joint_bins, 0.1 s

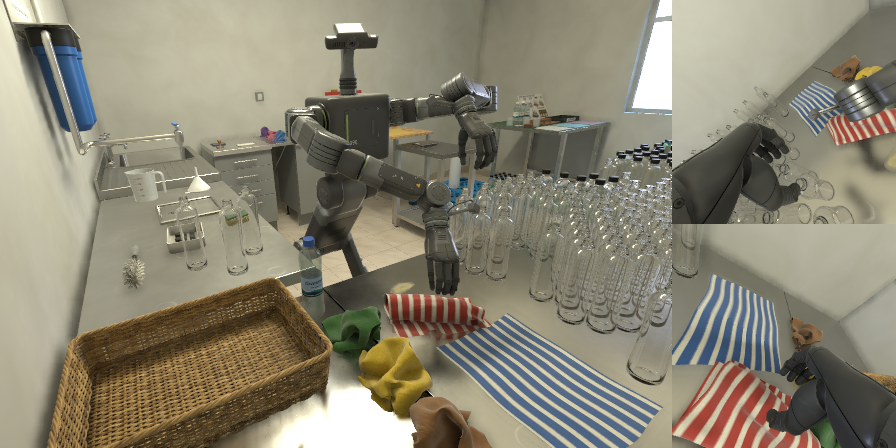R joints 84 20 -111 67 51 -68 101, 628 -179 113, 3 -3 -100, 81 -58 4, 51, tips 15 14 124, 21 81 125, 4 79 125, -12 81 122, -27 84 110. L joints 98 31 -83 104 67 -81 61, 503 54 363, 0 0 -100, -98 22 0, 45, tips 15 -17 124, 21 -77 125, 4 -77 125, -13 -77 121, -28 -79 110. Torso joints 363. Base. Camera 1122 -833 604, -77 51 -38, 57 82 -4

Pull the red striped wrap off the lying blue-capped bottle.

124 124 129 119 129 129 127 119 128 130 128 128 127 128 128 126 128 128 126 128 128 128 128 128 128 128 128 128 128 128 120 128 128 128 128 128 128 128 128 128 128 128 128 128 128 128 128 128 128 128
